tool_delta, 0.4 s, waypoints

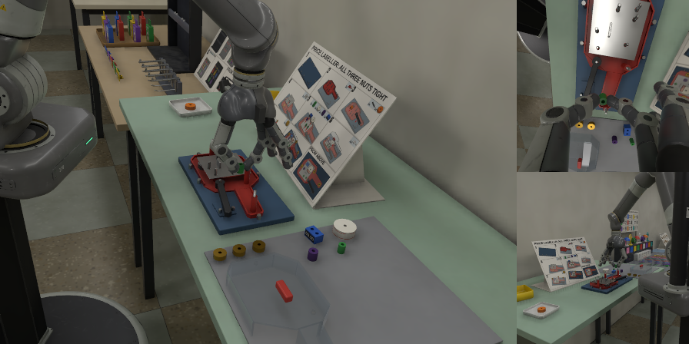R 6 477 841, -1 100 0, 88 0 48, 9, tips 0 -17 175, 30 95 176, 0 15 178, -30 99 175. Base. Camera 1450, 5 51 86, 100 -9 0

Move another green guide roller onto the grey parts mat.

R389517499499500602491t500508497i500499500m500486495r500498501
